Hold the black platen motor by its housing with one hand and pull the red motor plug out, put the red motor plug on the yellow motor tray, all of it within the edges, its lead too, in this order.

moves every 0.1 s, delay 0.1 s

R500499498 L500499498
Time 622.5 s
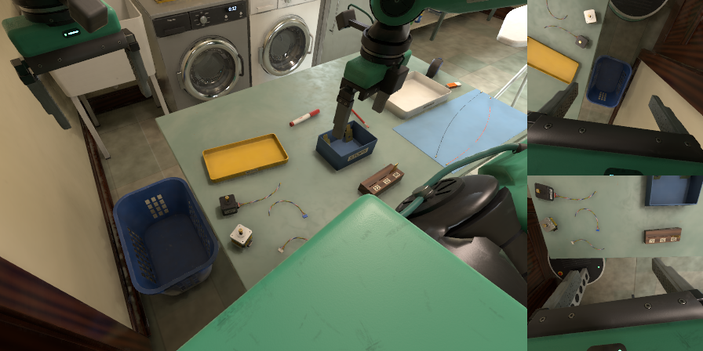C550 R545584355500600500576500565110e622500309 L441563337500600500424500435110e388510260

Le506489498
L501499498e515472493
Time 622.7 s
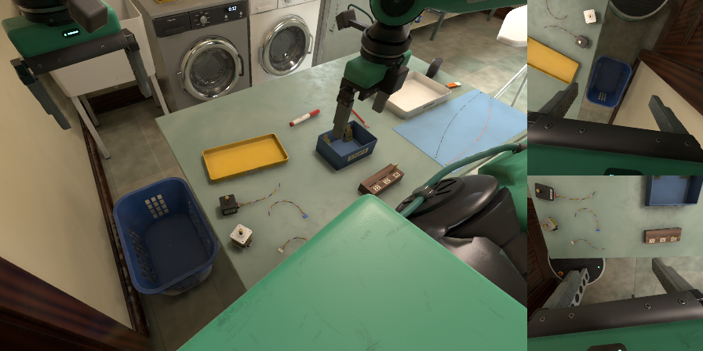C550 R545584355500600500576500565110e622500309 L441563337500600500424500435110e388510260

L501499498e523461489
L501499498e529460489
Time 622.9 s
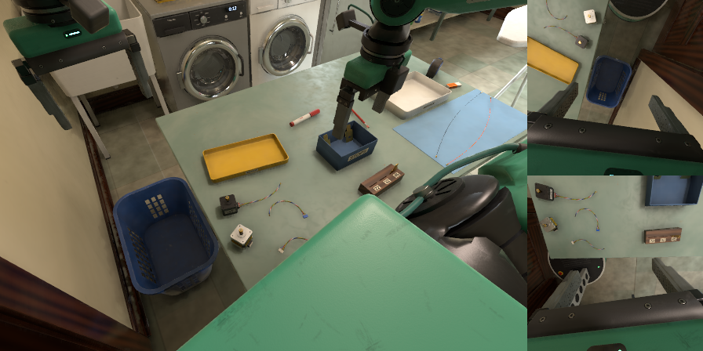C550 R545584355501600500576500565110e622500309 L442563337500600500424500435110e394500257

L500499498e532462490
L500499498e535466492
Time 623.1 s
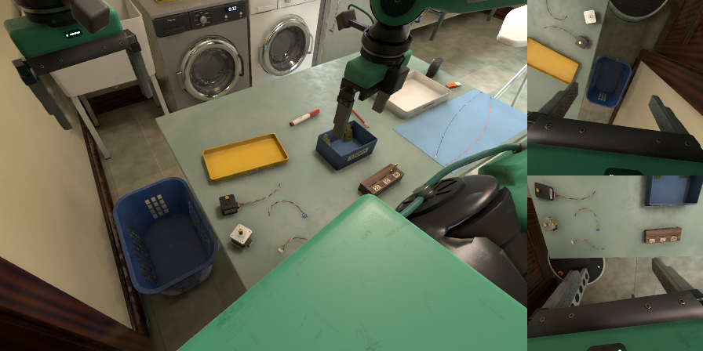C550 R545584355500600500576500565110e622500309 L442563337500600500424500435110e397496256

L500499498e537469493
L500500498e540472495
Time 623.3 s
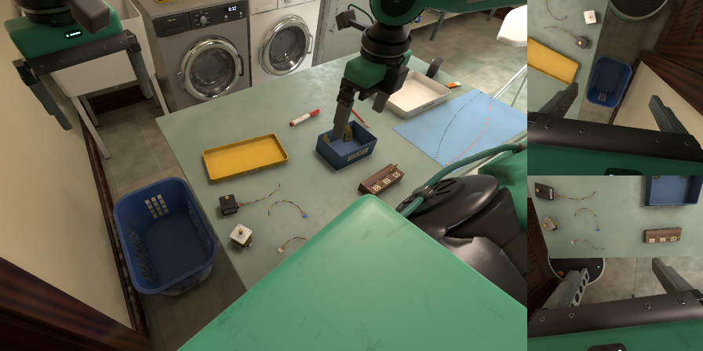C550 R545584355501600500576500565110e622500309 L441563337500600500424500435110e404488254

Le543476496
L501500498499500500500e544480497
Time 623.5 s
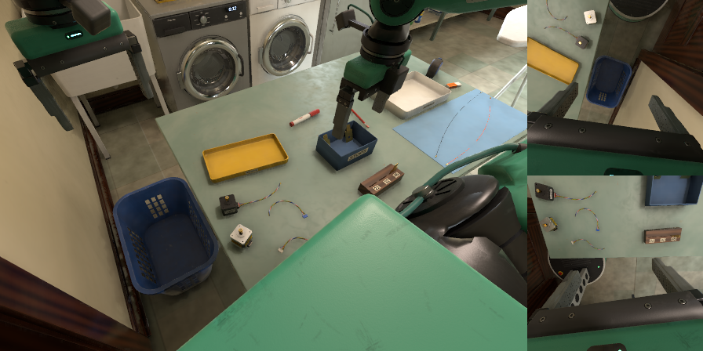C550 R545584355501600500576500565110e622500309 L441563337500600500424500435110e417479251

Le545484499
Le543487500
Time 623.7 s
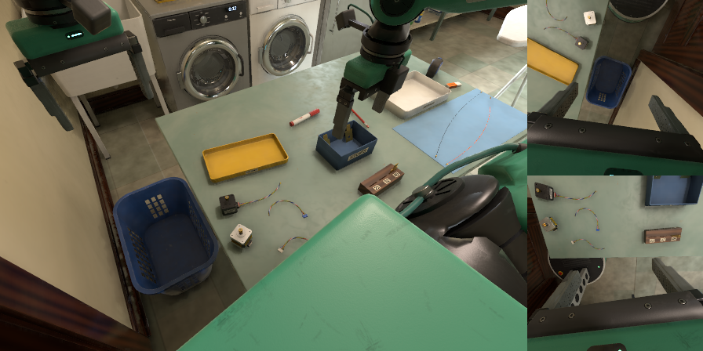C550 R545584355501600500576500565110e622500310 L441563337500600499424500435110e421477251

Le527493500
hold
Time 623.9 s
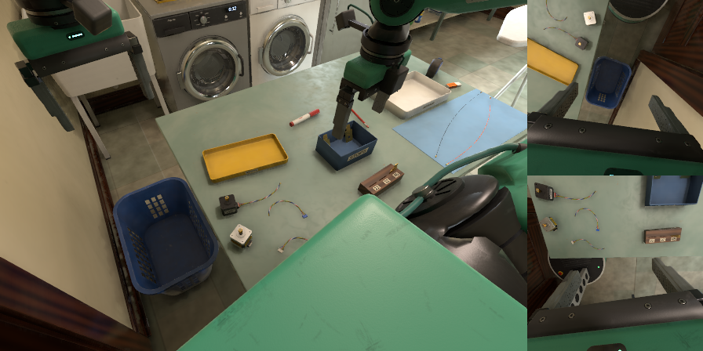C550 R545584355500600500576500565110e621500310 L441563337500600499424500435110e433474251

hold
R494498499500497500500 L501499499499498498500
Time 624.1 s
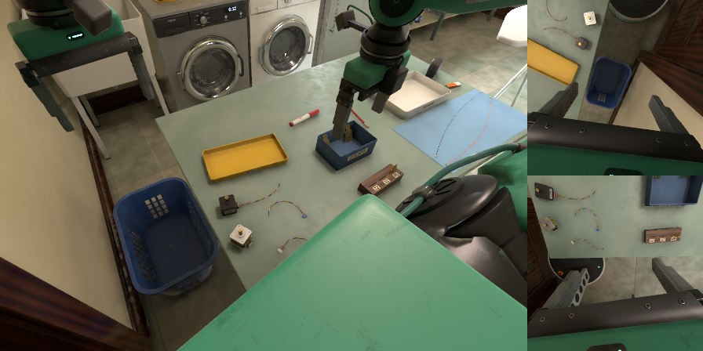C550 R545584355500600500576500565110e621500310 L441563337500600499424500435110e433474251

R489496500500494500492 L505499500497495496495e493508508
R479494501501488500500 L511499503494489494500e484515514
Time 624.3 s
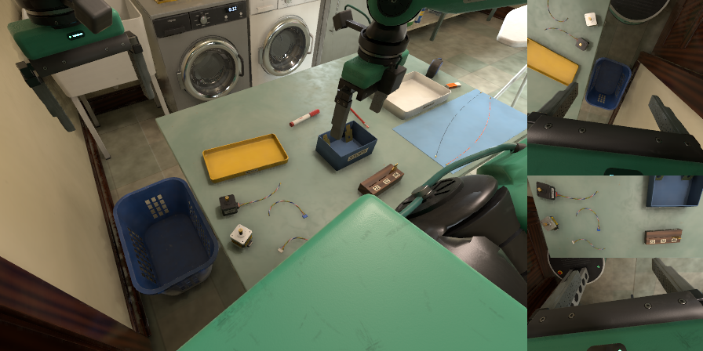C550 R543584355500600500574500567110e621501311 L442563338502600498426500433110e433474251

R469491502501482500485 L515500505491484491490e476521519
R460490503500478501500 L517501506490481488500e471526521
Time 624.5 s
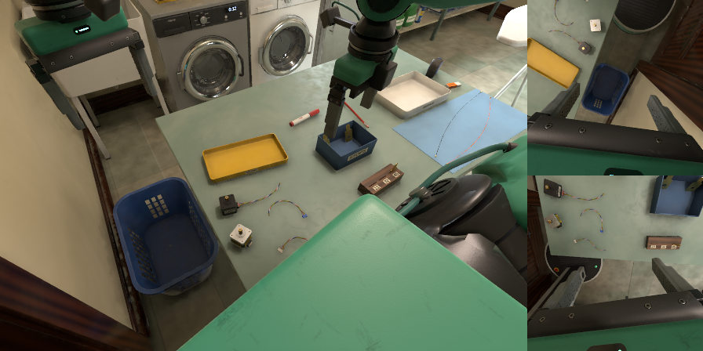C550 R536581356501600501564499577110e618503319 L445563339510599492435500424100e426479255

R455489503500476501477e475502539 L519502507490480486495e470528520
R454488502501474501500e467492534 L521501508491479485500e469530518
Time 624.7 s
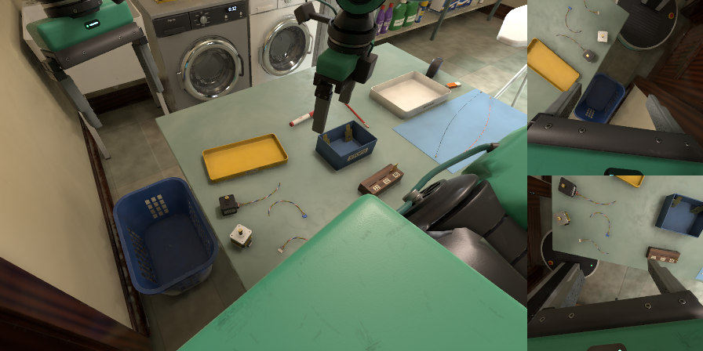C550 R529580356500600500554500584088e616503323 L449564340518598488444500417095e424481257

R454487501501474501492e462484529 L522500508492478485496e469529515
R454487501500474501500e460483525 L522501507494478484500
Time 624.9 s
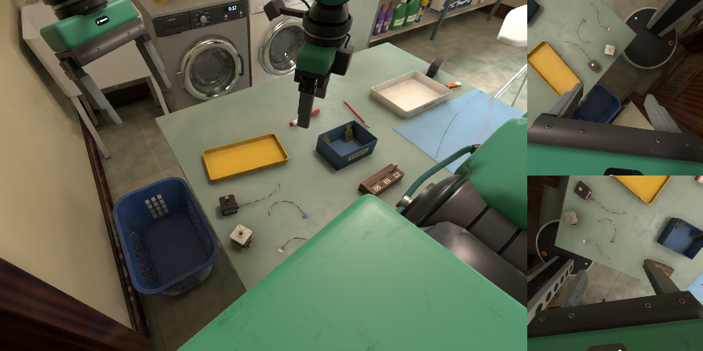C550 R518577357500600501532499595079e605500333 L455564343534593486461500408091e414490262

R454488501500474501493e458483522 L522502509495478483495
R454488502500474502500e458484519 L523502511496479482500
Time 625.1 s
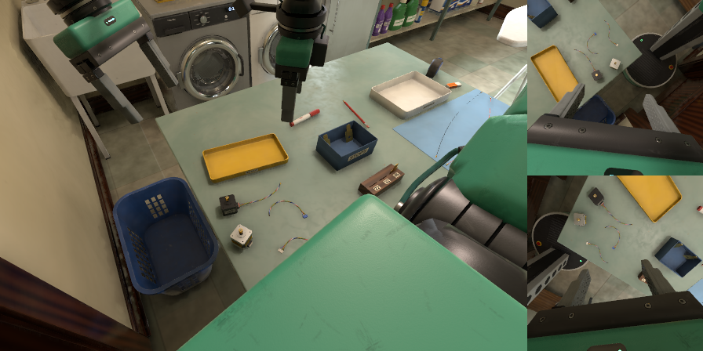C550 R510575358500600500518500598072e601497335 L458565344544589488473500404086e412492263

R455488502500474502494 L522502512498479482495
R458489502500476502500 L521503512499478482500
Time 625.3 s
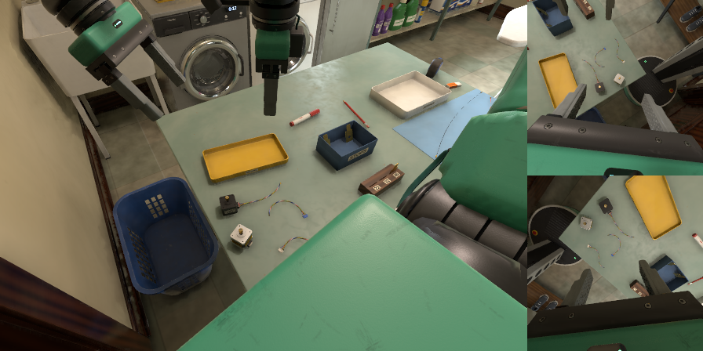C550 R499572358498600500495500600066e588493341 L464566348559580495492500400081e407496263

R464490501500480501500 L520503512501478482496
R474492500500486501500 L519502512502480483500
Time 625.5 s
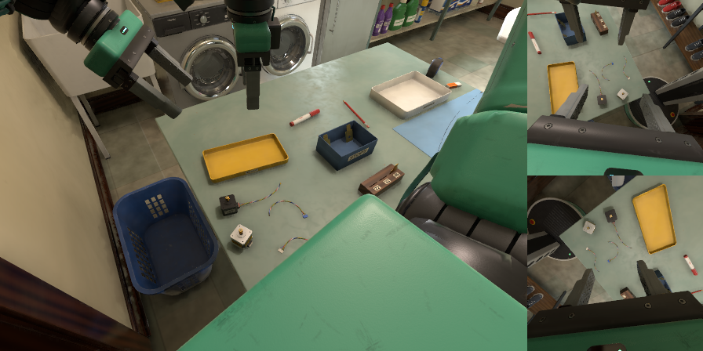C550 R491570359498600499479500598066e581491343 L469567351569572506509500400077e402499263

R484495499501491501500 L516501510503482486500
R493497499 L513501507503487490500e489509499
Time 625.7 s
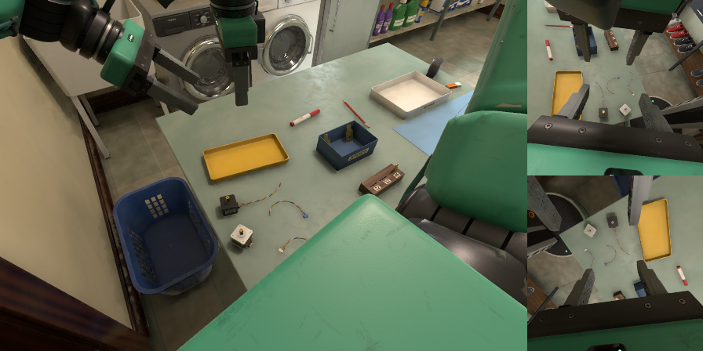C550 R488570359498600499473500596066e579490344 L471567353574566514519499402077e401500262

R499499499500499501497 L508500504502492493500
R501499499500500500497 L503500501501496497500
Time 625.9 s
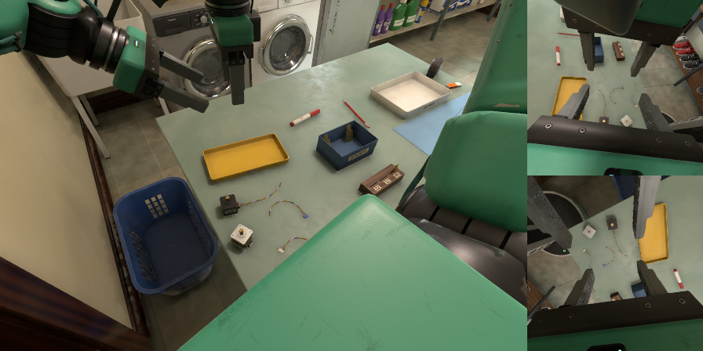C550 R487569359497600499471500596063e577490345 L474568355577560522528500404077e397503262

R500499499500500500500
L499499498
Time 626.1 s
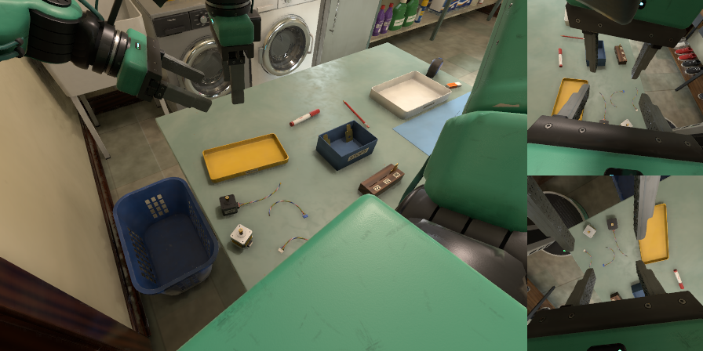C550 R487569359497600499471500596063e577490345 L474568355577559523529500404077e397503261

hold
hold
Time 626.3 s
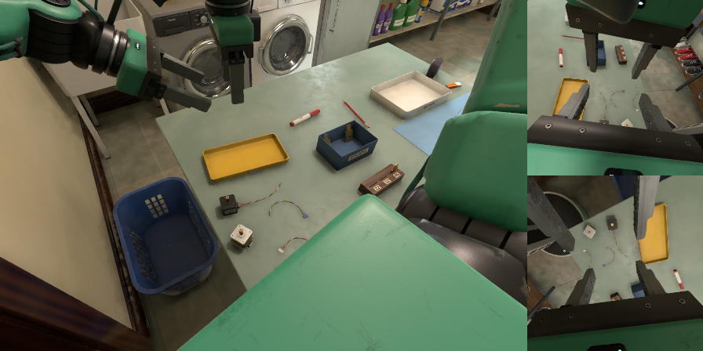C550 R486569359497600499471500596063e577490345 L474568355577559524529500404077e397503261

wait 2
R500499498
R500498497 L500499497
hold
